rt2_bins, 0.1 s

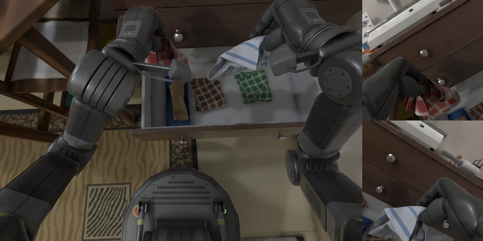R 572 -182 726, 43 22 -88, 89 7 45, 2, tips 16 27 124, 21 42 123, 4 44 124, -12 47 122, -28 90 109. L 571 39 712, 46 -20 -87, -88 2 -47, 0, tips 16 -35 127, 22 -49 125, 4 -49 127, -12 -47 121, -28 -90 109. Base. Head 0 49. Camera 285 -15 1033, 26 1 -97, 0 -100 -1

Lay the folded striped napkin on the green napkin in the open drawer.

0 127 121 121 127 133 129 255 128 128 128 128 128 128 128 128 128 128 128 128 128 128 128 127 124 123 127 132 129 255 128 128 128 128 128 128 128 128 128 128 128 128 128 128 128 128 128 128 128 128
